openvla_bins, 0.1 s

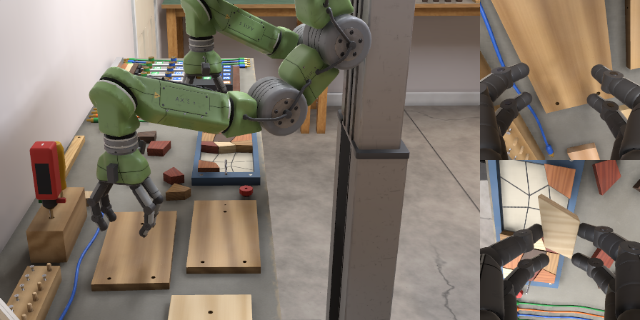R -91 -129 1607, 1 92 40, -98 8 -17, 33, tips 19 -24 147, 18 25 147, -18 21 146, -18 -21 146. L -212 117 1213, 0 92 40, 96 11 -26, 65, tips 19 40 146, 18 -41 147, -18 -41 147, -18 41 147. Base. Camera 679, 0 -92 -40

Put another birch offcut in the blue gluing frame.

128 130 129 128 128 128 36 128 128 128 128 129 128 128 128 128 128 127 128 128 128 128 128 128 128 131 128 128 128 128 128 128 128 128 128 128 128 128 128 128 128
